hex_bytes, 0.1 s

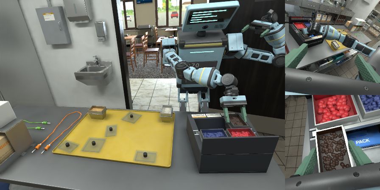R 431 517 688, -3 74 -67, -100 0 5, 71. L 700 172 1145, -79 30 -53, -59 -19 78, 110. Base. Camera 653, -3 44 90, 100 7 0

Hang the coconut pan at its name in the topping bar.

85F8107898008008005BB800800800800800800000800800800
